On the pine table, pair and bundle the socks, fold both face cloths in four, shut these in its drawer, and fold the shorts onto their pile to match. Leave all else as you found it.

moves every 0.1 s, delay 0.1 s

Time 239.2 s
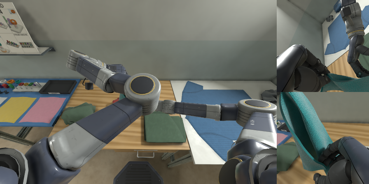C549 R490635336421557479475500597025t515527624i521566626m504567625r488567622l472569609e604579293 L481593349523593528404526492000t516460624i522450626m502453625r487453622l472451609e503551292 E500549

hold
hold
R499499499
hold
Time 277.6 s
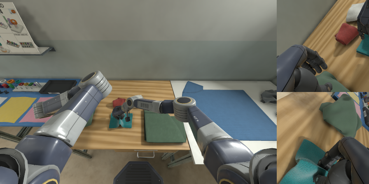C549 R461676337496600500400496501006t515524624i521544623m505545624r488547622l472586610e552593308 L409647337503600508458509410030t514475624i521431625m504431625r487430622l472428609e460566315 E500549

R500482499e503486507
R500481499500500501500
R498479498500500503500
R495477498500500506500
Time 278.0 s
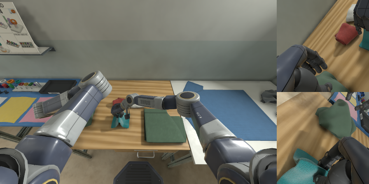C549 R460667337494600500400494502006t515524624i521544623m505546624r488547622l472586610e555588311 L409647337503600508458509410030t514475624i521431625m504431625r487430622l472428609e460566315 E500549

R493474499500500507500
R490473498500500507500t503534488
R487474498500500507500e502495502
R485478498500500507500
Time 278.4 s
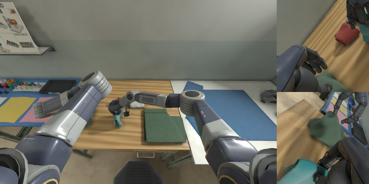C549 R456657337484599500401484502006t515525624i521545624m505546625r488547622l472586610e558587311 L409647337503600508458509410030t514475624i521431625m504431625r487430622l472428609e460566315 E500549

R485482498500500507500t503534487
R485489497500500507500
R484496497500500507500
R482500498500500507500
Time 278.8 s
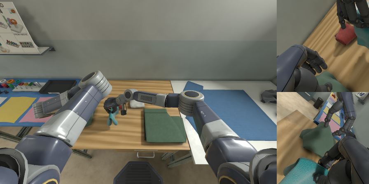C549 R449650336474597500403474502005t516526624i521546624m505547625r488547622l472586610e557588311 L409646337503600508458509410030t514475624i521431625m504431625r487430622l472428609e460566315 E500549

R479501498501500507500
R477503498501500507500
R476504498500500507500e479515490
R477504498500500507500e478514489
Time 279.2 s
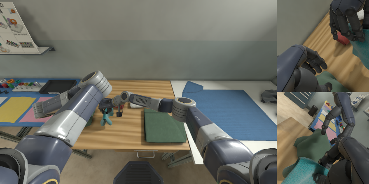C549 R438652336464593500407464501005t516526624i521546624m505547625r488547622l472586610e551595308 L409646337503600508458509410030t514475624i521431625m504431625r487430622l472428609e460566315 E500549

R479504498501500507500e479514488
R482506497501500507500e481514487
R487506497500500507500m500489494e483514487
R493506498500500507500e489512489
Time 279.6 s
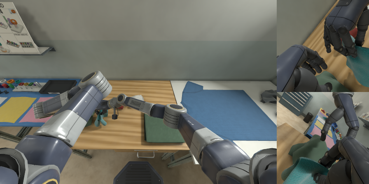C549 R429654336455589500411455501005t516527624i521547624m505548626r488547622l472586610e541601303 L409647337503600508458509410030t514475624i521431625m504431625r487430622l472428609e460566315 E500549

R499506498501500506500e495512490
R505507499501500505500e500511491
R510509499500500504500 L501499499
R515510499500500503500
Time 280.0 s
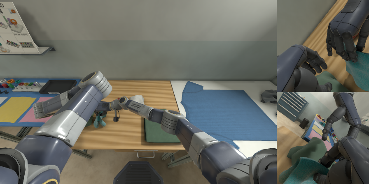C549 R428658335448585500415448501005t516527623i521547625m506548626r488547622l472586610e539606298 L409647337503600508458509410030t514475624i521431625m504431625r487430622l472428609e460566315 E500549

R517511499500500503500
R519511498500500503500
R520512498500500503500
R519511498500500503500
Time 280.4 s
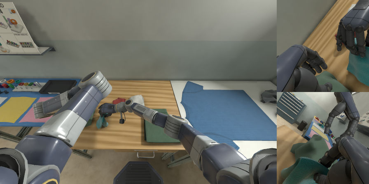C549 R435663335444583501417444501005t516527623i521547625m506548626r488547622l472586610e543611294 L409647337503600508458509410030t514475624i521431625m504431625r487430622l472428609e460566315 E500549

R519511499500500503500
R518511499
R516510499500500501500
R515510499500500501500
